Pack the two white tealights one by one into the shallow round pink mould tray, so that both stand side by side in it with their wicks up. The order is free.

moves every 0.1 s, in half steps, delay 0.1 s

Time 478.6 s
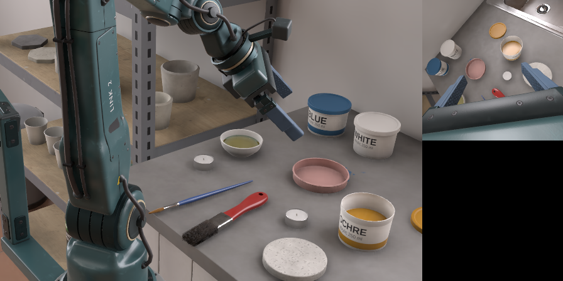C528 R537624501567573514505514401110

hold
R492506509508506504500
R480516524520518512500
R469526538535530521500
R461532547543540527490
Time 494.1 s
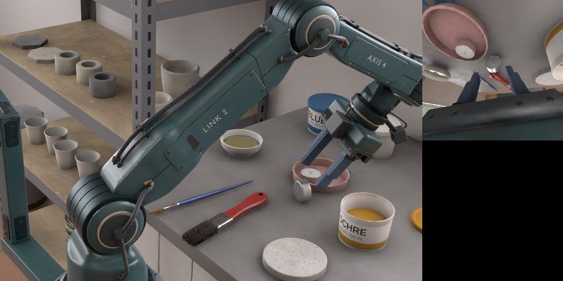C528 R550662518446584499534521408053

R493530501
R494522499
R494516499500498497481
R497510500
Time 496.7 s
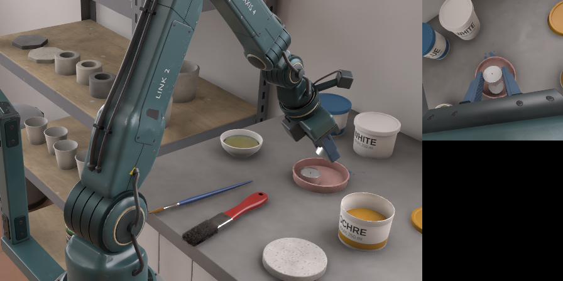C528 R562658536556576534545507411037

R514520514514508445500
R509520508514506453500
R504512505509502470500
hold
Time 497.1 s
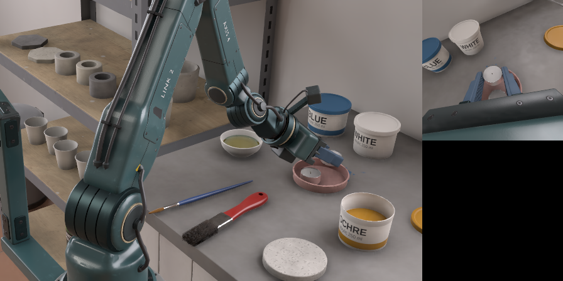C528 R563662538577551537543501410037

hold
hold
R501516502
R501530502
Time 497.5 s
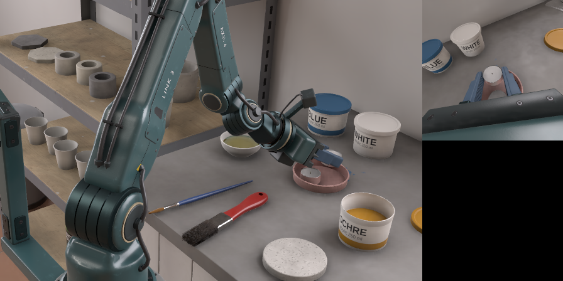C528 R564663538578550537543500410037

R500534500
R499528498
R500520500
R500514500500500500508
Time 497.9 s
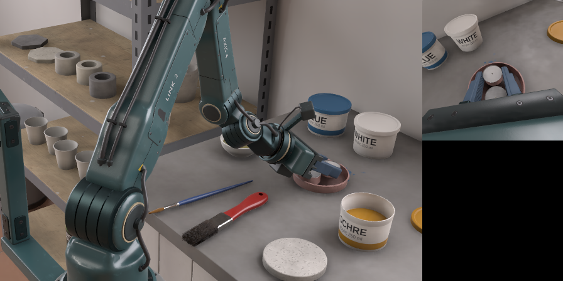C528 R564669538578550537543500410037

hold
hold
hold
hold
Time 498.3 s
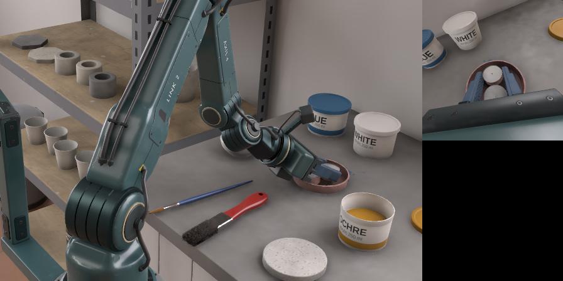C528 R564670538578550537543500410045

hold
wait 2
R500484500
R500466500498500501500
R497458497495500509500
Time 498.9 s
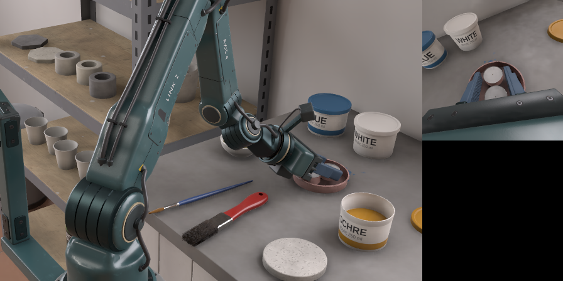C528 R564666538578550537543500410045

R493458495491500520510
R487458493487500528500
R482460494485500530520
R480464491484500531500
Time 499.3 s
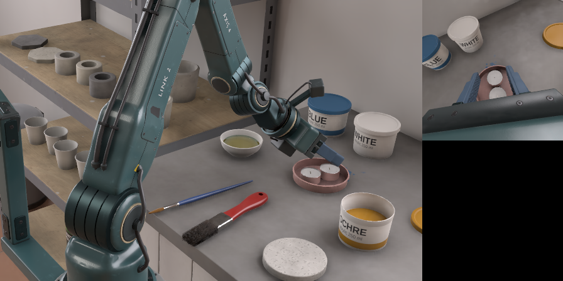C528 R561658537568566532542500409065

R476464489485500533509
R474464487485500533500
R474464487484500531500
R476468489487500528500
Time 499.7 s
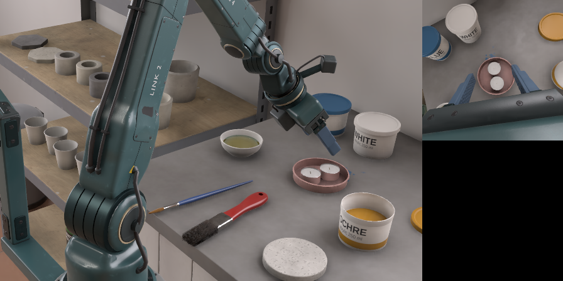C528 R556650534552582524543500410074

R481474489490500523500
R489486493494500512500
hold
R500500500
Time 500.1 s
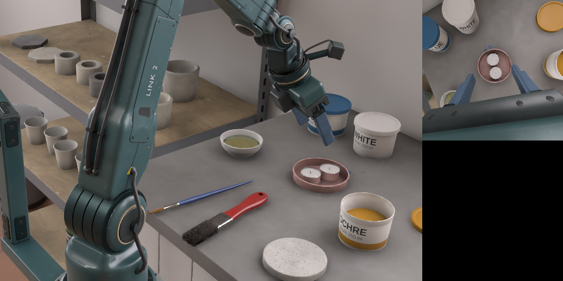C528 R553647533543588520543500410074

hold
hold
hold
hold
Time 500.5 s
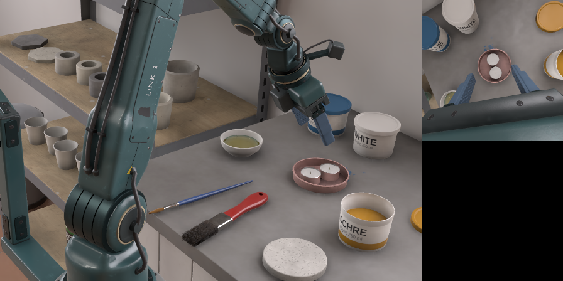C528 R553647533543588520543500410074

hold
hold
hold
hold
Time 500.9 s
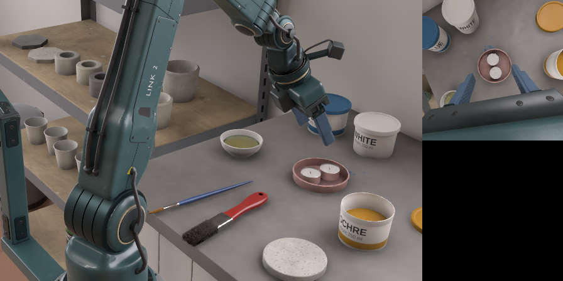C528 R553647533543588520543500410074

done
